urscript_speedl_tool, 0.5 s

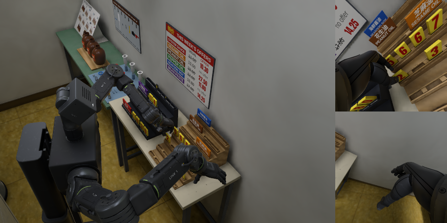R 157 938 662, 0 100 0, 98 0 19, 81, tips 13 -10 103, 18 89 104, 3 90 105, -11 90 102, -24 88 86. L 8 1214 1166, 0 100 0, -86 0 -51, 11, tips 12 -23 105, 12 -56 106, 6 -37 62, -8 -34 55, -18 -33 50. Base. Camera 1344, 0 67 74, 100 0 0

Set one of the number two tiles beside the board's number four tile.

speedl(in_tool([0.000, 0.000, 0.000, 0.00, 0.00, 0.00]), a=5) # right
rq_move(0) # right
set_thumb([0.000, 0.000, 0.000]) # right
set_index([0.000, 0.000, 0.000]) # right
set_middle([0.000, 0.000, 0.000]) # right
set_ring([0.000, 0.000, 0.000]) # right
set_little([0.000, 0.000, 0.000]) # right
speedl(in_tool([0.000, 0.000, 0.044, 0.00, 0.00, 0.00]), a=5) # left
rq_move(255) # left
set_thumb([0.000, -0.013, 0.000]) # left
set_index([0.002, 0.012, 0.000]) # left
set_middle([0.000, 0.000, 0.000]) # left
set_ring([0.000, 0.000, 0.000]) # left
set_little([0.000, 0.000, 0.000]) # left
set_base([0.000, 0.000, 0.000])
